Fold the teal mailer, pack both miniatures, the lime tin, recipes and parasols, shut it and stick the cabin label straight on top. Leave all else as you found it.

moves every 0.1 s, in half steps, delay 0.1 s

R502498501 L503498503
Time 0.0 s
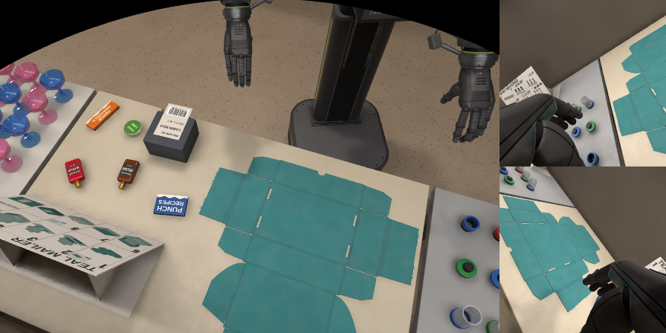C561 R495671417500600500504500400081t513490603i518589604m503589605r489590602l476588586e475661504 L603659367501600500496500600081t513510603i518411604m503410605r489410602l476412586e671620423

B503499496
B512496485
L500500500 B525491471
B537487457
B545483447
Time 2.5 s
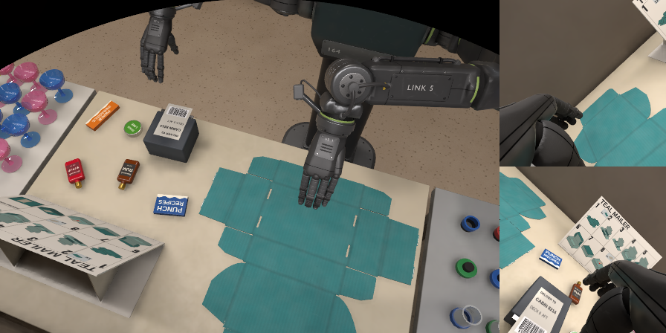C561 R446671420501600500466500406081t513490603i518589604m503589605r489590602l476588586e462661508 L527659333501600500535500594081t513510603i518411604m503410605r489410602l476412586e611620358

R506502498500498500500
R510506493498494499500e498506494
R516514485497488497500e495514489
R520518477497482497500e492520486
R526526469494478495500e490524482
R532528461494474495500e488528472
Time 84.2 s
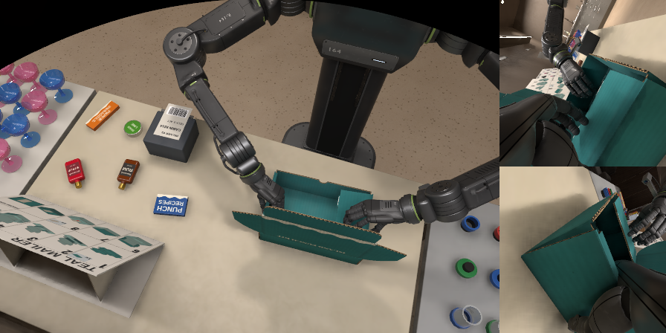C561 R509730346490591459596498471004t511528604i518544606m503545603r489546602l477546592e456670431 L563714329462589476589528463051t513492605i521427606m503429605r489429602l477430593e663661362

Lt500499500i498500500l499495499
L506502498502502508500t500494500i498501500m500502500r500504500l499500499
L504502499t501490500i498503500m500503500l500502499
hold
Lt500494499m500502499r500503500l500503499
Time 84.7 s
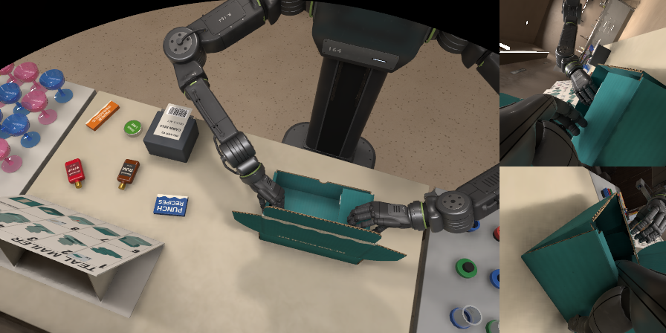C561 R509730346490591459596498471004t511528604i518544606m503545603r489546602l477546592e456670431 L564714329452586481584538461043t513486605i517429606m503432605r489433602l477432592e664665364

Li500504499m500503499r500504500l500503500
Lt500499500m500503500r500504500l500504500
hold
Li500502500r500502500
Rt507531485m500497499l500498499 Lm500501500r500502500l500502500
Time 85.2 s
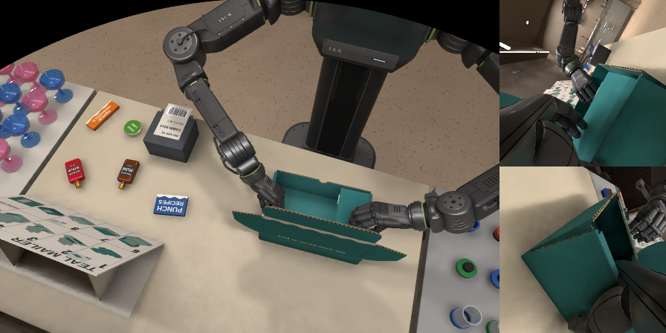C561 R509730346490591459596498471004t511528604i518544606m503545604r489546602l477546592e456670431 L564714329452586481584538461039t513485605i517431605m503435605r489438602l477436592e664665364

L502502501r500502500
hold
Lm500501500r500501500l500501500
hold
hold
L499502502499498496500t500500499
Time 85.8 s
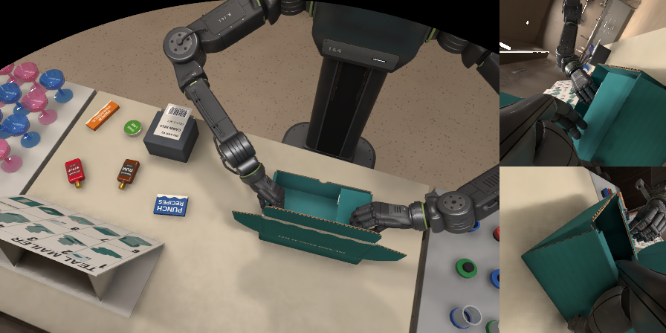C561 R509730346490591459596498471004t512528604i518544606m503545604r489546602l477546591e456670431 L564714329452586481584538461039t513485605i517431605m503436605r489439602l477438592e664665364

L499506502497496490500t500502499m500498500r500497500l500497500
L497510505497494484500t500504500m500497500r500494500l500494500
L497512505497494482500m500496500r500493500l500493500
L497512505494492481500i501502500
L497514505494492479500
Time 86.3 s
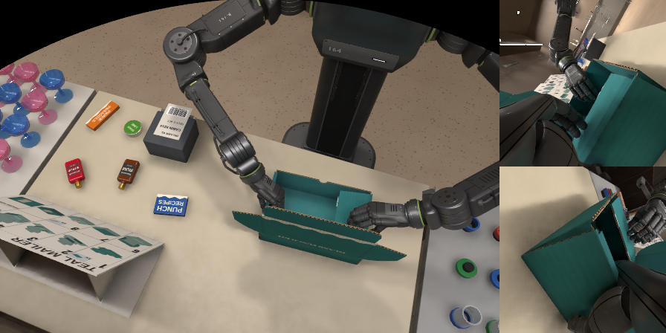C561 R509730346490591459596498471004t512528604i518544606m503545604r489546602l477546591e456670431 L564716329462590477589528464044t513489605i517431605m503432605r489432602l477431592e663661362

L497514503491490478500
L499514502491490476500t500498500i500501500r500502500l500502500
L501514502491492478500t500493499i500503500m500501500r500505500l500505500
L501514502492492480500t500491499i500504500m500502500
L502514499492494481500e468452485
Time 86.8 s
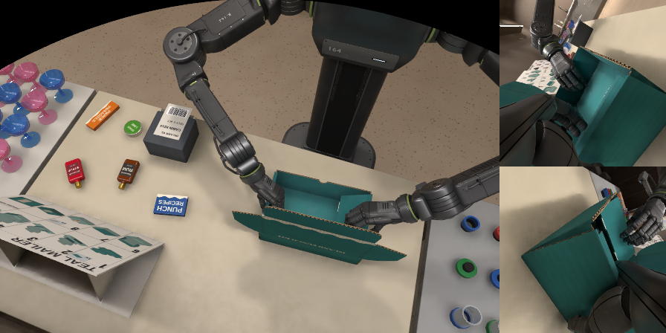C561 R509730346490591459596498471004t512528604i518544606m503545604r489546602l477546591e457670431 L564719329477593470594513469038t513483604i517433605m503433605r489436602l477435592e659652359

L502514499493494485500t500495499i500505500m500503500r500503500l500502500e473458487
L503514497494496487500t500496500m500503500r500503500l500503500e478474490
L503516497495496491500i500504500m500503500
R501504502 L504516499494498493500i500504500
L504518499
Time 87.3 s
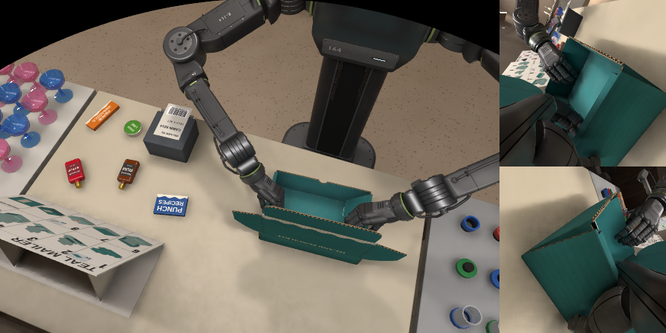C561 R509730346490591459596498471004t512528604i518544606m503545604r489546602l477546591e457670431 L565722329485593465596505471029t513478604i517436605m503437605r489440602l477438592e655647357

L504516499t500497500i500505500m500503500r500503500l500503500
L506516498498500499500t500497499i500505500e498516499
L506516498498500501500t500497499i500505500m500503500r500503500e507520502
Rt506532484l501498499 L506516500499500502500t500496499i500505500m500503500r500503500l500502500e509528503
L506516500498502507500t500496499i500505499e512532505
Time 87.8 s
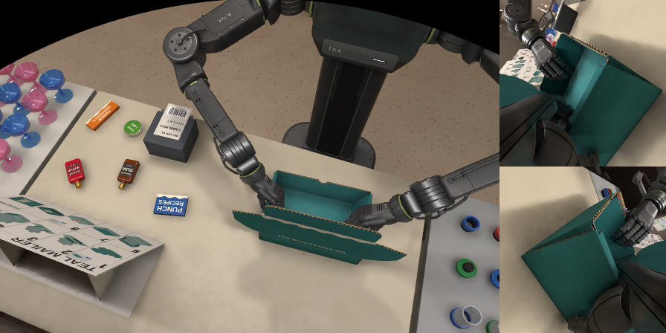C561 R509730346490591459596498471004t511528604i518544606m503545604r489546602l477546591e456670431 L566725328485592464596504471022t513474603i517439605m503440605r489443603l477441592e655649358

L508518500498502509500t500494499i500506499m500503499r500502499l500502500
L506514498t501494499i500506499m500503499r500503499l500502500
L506510498499502504500t501493498i500506499m500503499
Lt501493498i500507499m500504500
Lt501492498i500508499l500501500
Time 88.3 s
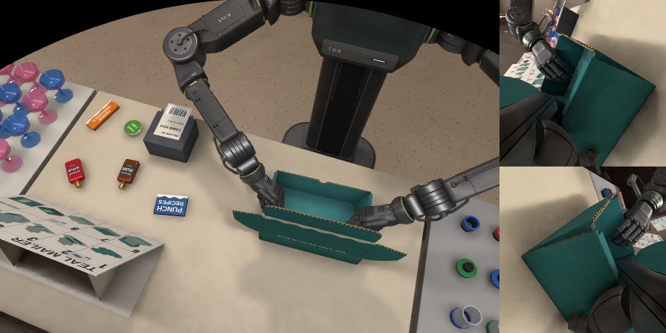C561 R509730346490591459596497471004t511528604i518544606m503546604r489546602l477546591e457671431 L566726328481591463595508470018t513471603i517441605m503441605r489443602l477444592e657653359

Lt501492498i500509498m501505499
Lt501494499i500507499m501504499
Li500508499
L504508499t502488495i500511497m500506498r501504499
L506508498501500502500t502487495i500512497
L508508498t502484494i500514497m500507498l500502500
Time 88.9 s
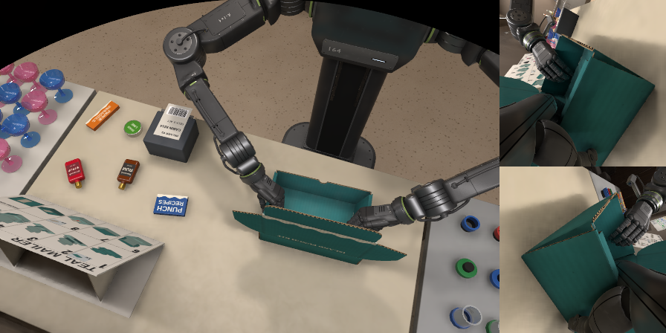C561 R509730346490591459596497471004t511528604i518544606m503546604r489546602l477546591e457671431 L566726328480591463595508469016t513470603i517442605m503442605r490444602l476444592e658653359

L508508500501502504500t502484494i500513497m500507498
L510508499t502483493i500514496
Lt502483493i500515496m500508498r500504499
L510508499501500502500t503482493r500505499l501501499
L512506498501500502500t503482492i500516495m501509497
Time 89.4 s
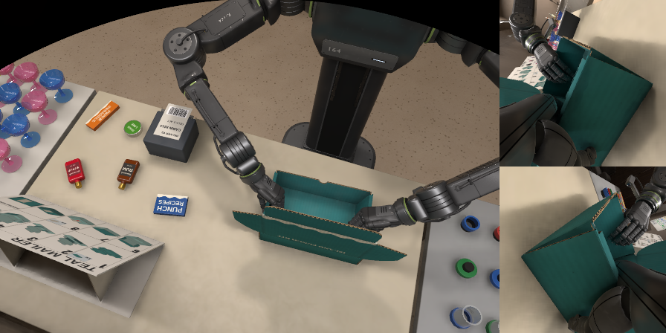C561 R509730346490591459596497471004t511528604i518544606m503546604r489546602l477546591e457671431 L567726328478590463594510468015t513469602i517441605m503442605r489443602l476445592e660656360

L512506498499500504500t503481492i500517495
L512506498t503481491i500518495m501510497r501506498l500502500
L510506499501502504500
L510506497501502504500
L510506497501502504500i499518494l501503499
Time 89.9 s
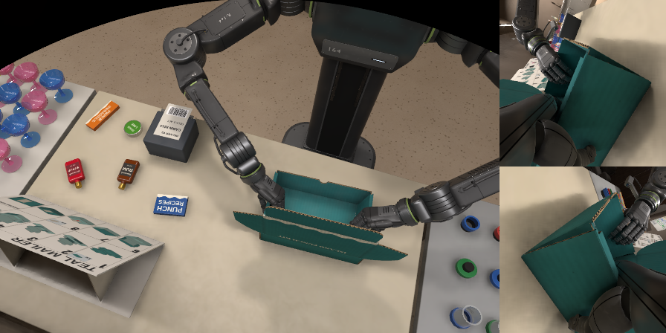C561 R510730346490591459596498471004t511529604i518544606m503546604r489546602l477546591e457671431 L568726328474590464593513467012t513467602i518442605m503443605r490444602l476445592e661658361

L510506497502502506500
hold
L508506500502500506500
L508506500502500506500
L508506500502500506500
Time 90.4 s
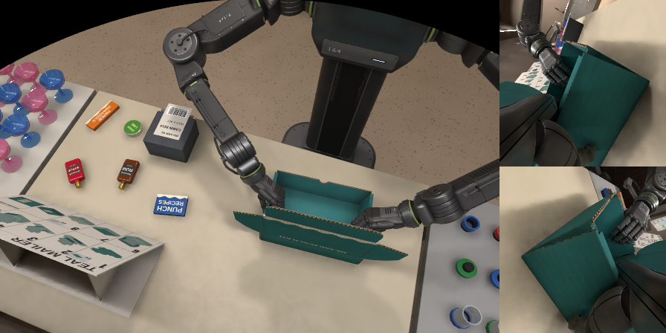C561 R510730346490591459596498471004t511529604i518544606m503546604r489546602l477546591e457671431 L568726328471589465592517465011t513466602i517443605m503443605r490444602l477445592e663661362

L508506498502502506500
L508506498502502506500
L508506498502502506500
Lt502484493i500516495
L508504500502500506500
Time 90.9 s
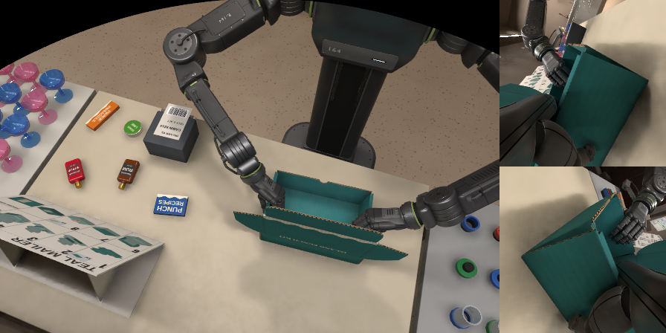C561 R510730346490591459596498471004t511529604i518544606m503546604r489546602l477546591e457671431 L568726328467588467591521464010t513466601i517443605m503443605r490444602l476444592e664664364

L508504498502500506500
hold
Rt507531485l500498500
L506504500501500502500
hold
hold
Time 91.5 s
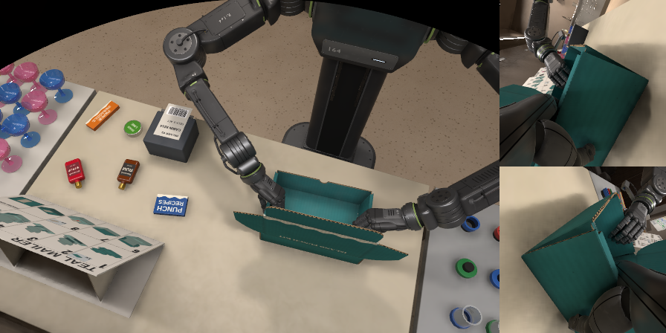C561 R510730346490591459596498471004t511529604i518544606m503546604r489546602l477546592e457671431 L568726328465588467590523463010t513466601i518444605m503444605r490444602l477444592e664666364

Rl500496499
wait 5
L504506501500496492500t502485493m500509496
L504506501497492484500
L502506501494488479500
Rr500497499l502496499 L502508501493488477500e469430474
L504508501495490483500
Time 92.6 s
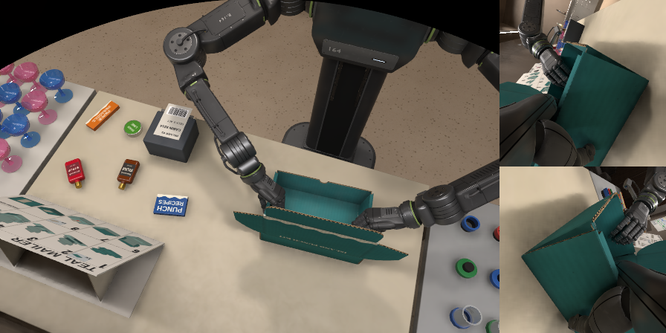C561 R510730346490591459596498471004t511529604i518544606m503546604r489546602l477546592e457671430 L568726328473589464593514467009t513466601i518444605m503444604r490444602l477445591e661658361

hold
hold
hold
hold
hold
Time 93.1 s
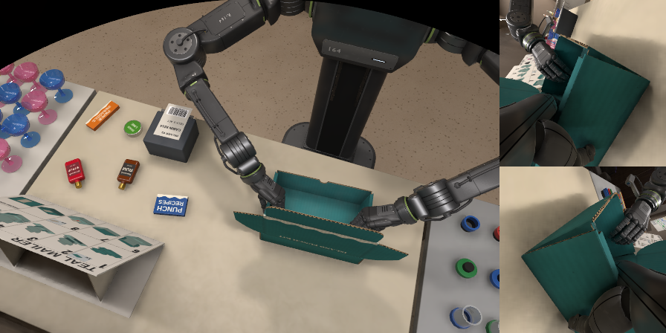C561 R510730346490591459596498471004t511529604i518544606m503546604r489547602l477546592e457671430 L568726328479590461595508469009t513466602i518444605m503444604r490445601l477446591e659653360

L508508498503502503500
L508506498504504507500
L510504497506506513500
L510502499505506515500
L510500499505506515500t502483493i499516494m501509497l501502500
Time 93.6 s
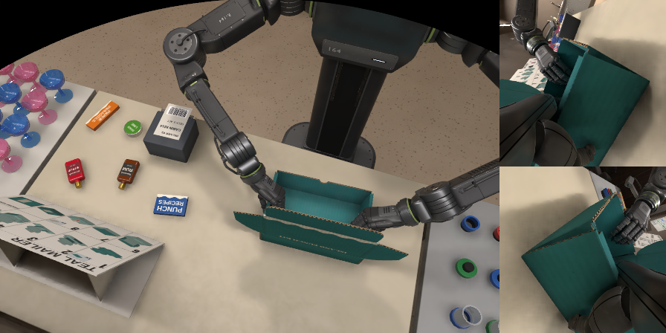C561 R510730346490591459596498471004t511529604i518544606m503546604r489547602l477546592e457671431 L568726328472589465593516466007t513465601i518446604m503445604r490445601l477445591e662659362

L510498499505506515500
L508496498
Rt506530485l500496498 Li499513496m500507498r500504499l501504499
hold
L504496501
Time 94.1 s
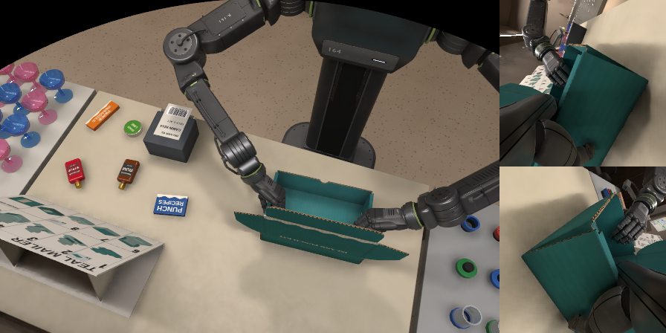C561 R510730345490591459596498471004t511529604i518545606m503546604r489547602l477546592e457671431 L568726328468589467591520464004t513465602i517448604m504448604r490447601l477445591e664663363

L504496501499500504500
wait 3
L502506501499496496500t501486494i500511496l501503500
L501514502497494489500t501490496i500509497m500505498r500503500
L497522503495490483500t501493497i500508497m500504498r500502500e470458476
L496530501494490481500t501495499i500507498m500504499e458450471
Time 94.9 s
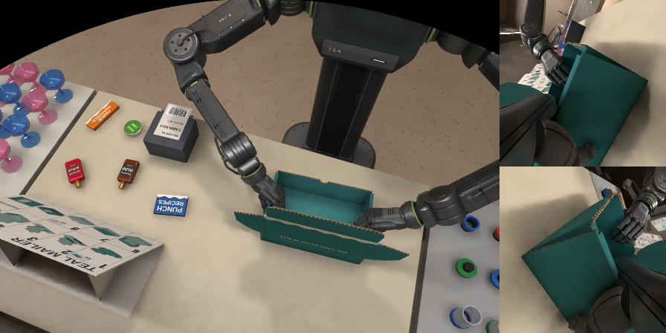C561 R510730346490591459596498471004t511529604i518545606m503546604r489547602l477546592e457671430 L569727328471589465593516466004t513465602i517448604m503448604r490447602l477446592e662660362

L494536502496490478500t502496499i500506498r500503499l500503499e448446467
L496534501496490478500t502496499i501505499m500503499e450454471
L496534501497492482500t502491497m500502500r500501500l499500500
Lt502491497
hold
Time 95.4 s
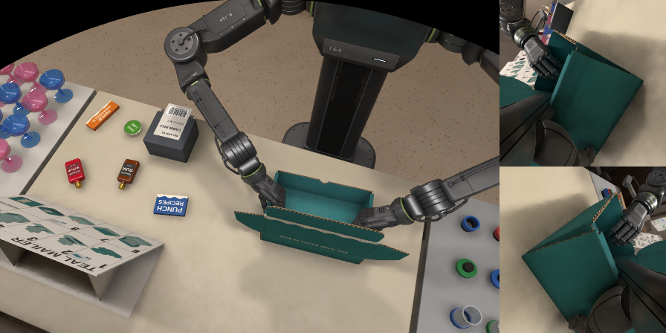C561 R510730346490591459596498471004t511529604i518545606m503546604r489547602l477546592e457671430 L568730328486591461596503472006t511468603i518450604m503449604r489449601l477448591e655650357

Lt503491497
Lt503491497r500501500l501501500
hold
hold
R492508500499498498500t505525489i498486494m501498499l502496499 L505522496t503492498i500502500
R489514499499496496500t505521492i498488495m501499500 L508522498496502501500e511522503
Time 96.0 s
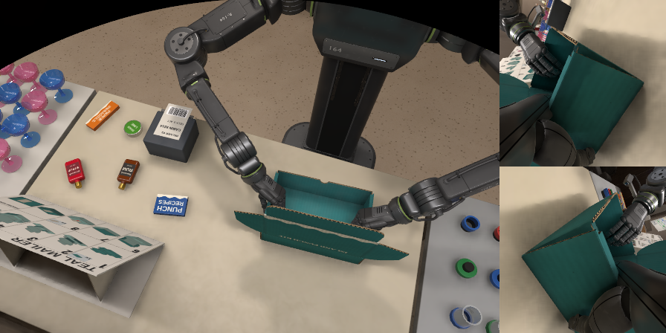C561 R510730346490591459596498471004t511529604i518545606m503546604r489547602l477546592e457671430 L568730328487591462596502473006t511468603i518450604m503449604r489449602l477448592e654650357

R487518498497494497500t504518493i499489496r501498499e500514508 L511522497497500503500t503493498e517528507
R484522496497492497500t504516494i500490496m500499500e502516506 L512522498i500502499e519530509
Rt503515495m500499499l500499500 Lt503492498i500503499m500502500
R484522496t501511497i499492497 L510520497t502495498i500503499
R484516496498496494500t500504499i499497499m500499500r500499500 L510514497495504506500t501499500i500501500m500501500r500501500
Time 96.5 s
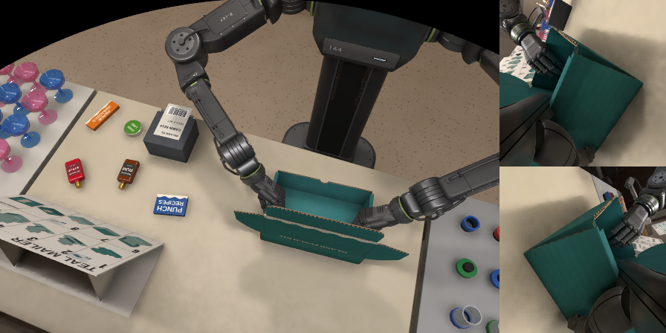C561 R510730345491591459597498474005t512529604i519546606m504547604r489547602l478546592e457671430 L568730328488592462597502474006t511467603i518449605m503448605r489448602l477447592e655652358

R484508496498496492500t500499500i499500500m500500501r500501500l500500499 L508506498t500501500i500501500m500500499r500500499
R484500496495494491500t500499500i499501500m500501500r500502500l500501500 L508500498497506509500t500502500i500499500m500499499r500499500l500499500
R487492498495494489500r500501500 L508490500t500501500i500501500m500501499r500501500l500501500
R490476503495494489500t500498500i500499499m500501499r500500499l499500500 L509474502499506511500t500501500i500501500m500500499r501500500l500499500
R492460509497496489500t500497500i500500499m500501499r500501499l499501499 L509458508502506512500t500503500i500499499m500498500r500498500l500497500
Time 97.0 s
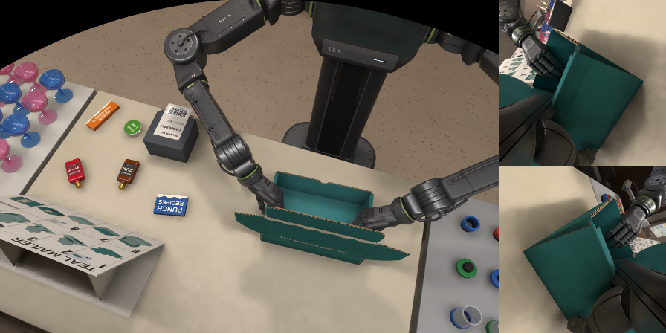C561 R509729344495591458597495476010t512528604i518550607m504550605r489550603l478550593e457671431 L569728328485591461596503472010t511469603i518446606m503446605r489446603l478446592e658652359

R494436514499498490500t500492500i500509498m500508499r500507499l499508499 L510438514505504511500t500511501i500492499m500492500r500496499l500493500
R495420518505500490500t500488500i499515498m500511499r500513499l499513499 L512420517508500506500t501517501i499486498m501489499r500491499l499486500
R494396523514504492500t500484500i499519497m500517500r500518499l499518499e486452510 L514398519515496502500t501521501i499479498m501483499r501484499l498480499e530464522
R494388523519506494500t500482500i499519499m500518501r501519499l500523498e489446503 L513386517520494496500t501520501i499482500m500483500r501479499l500483499
R494412516518506497500t501485500i500514500m500516501r501514500l501515499e492454500 L510412514518496497500t501514500i500491501m500489501r500486500l501492499
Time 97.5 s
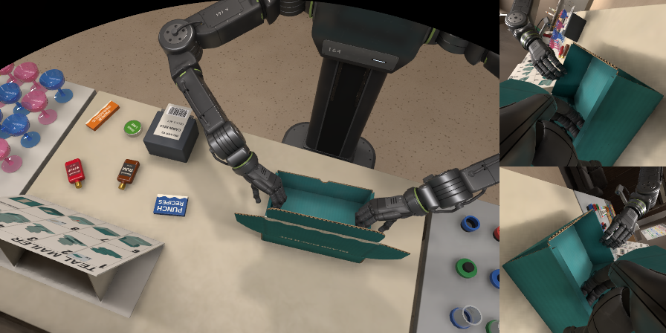C561 R508712348499593463596491475045t512511605i518569604m504567605r489568601l477570592e454665434 L571712330483593468596508473051t512490605i517425604m504428605r490429602l476424591e665647363

R497450511t501491500i500508501m500509500r500509501l501506499 L507448508511498497500l501498499
Rl500501500 Lr499500500l500499500
Rt500499500 Lr500501500
Rl499500500
Rl499500500
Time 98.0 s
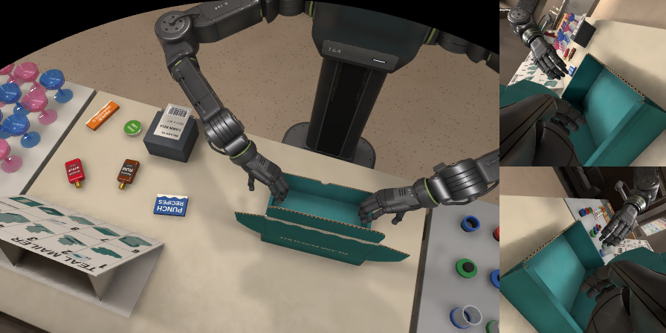C561 R507706349500595468596491473062t513502604i518577605m504576605r489577602l477577591e453661434 L572706331485595472596508474062t513497604i518423605m503423605r490423602l477422591e666645364

hold
Rl500501500
R499500502
hold
hold
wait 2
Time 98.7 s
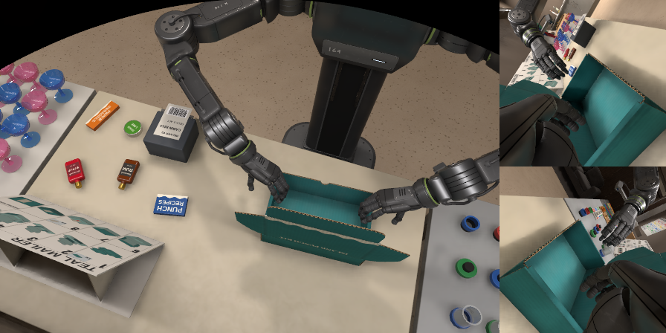C561 R507706349500595468596491473062t513502605i518577605m504576605r489577602l477578591e453661434 L572706331485595472596508474062t513497604i518423605m503423605r490423602l477422591e666645364

R490508503513498502500
R480516504528498502500
R476522503537496504500
R476524503535496504500 L501500502
R484524503524498503500
R492526502
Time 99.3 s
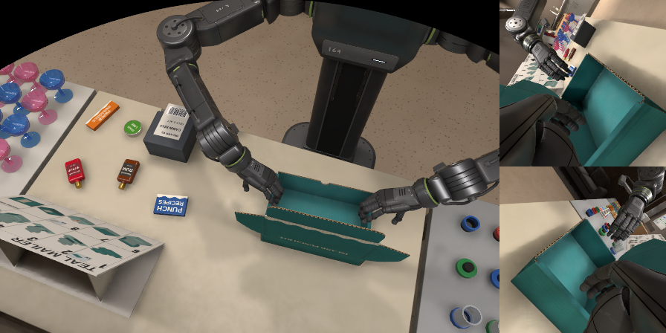C561 R503710350498599486597498474062t513502605i518577605m504576605r489577602l477578591e456662429 L572706331485595472596508474062t513497604i518423605m503423605r490423602l477422591e666645364

R497526503
R499526504
hold
R499516502i500498500m500500501
hold
